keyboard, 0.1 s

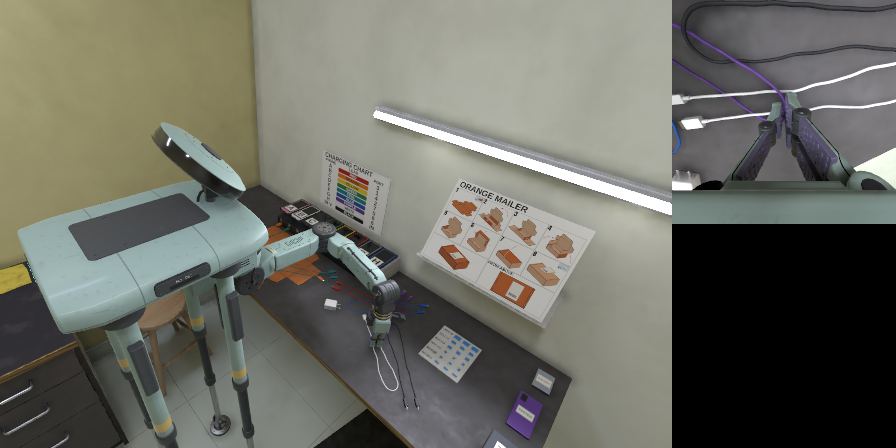R 223 1023 809, 0 100 0, 3 0 -100, 2. Base. Camera 1808, 4 55 84, 100 -8 0

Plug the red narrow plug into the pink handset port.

> a11 s13 e3 x2
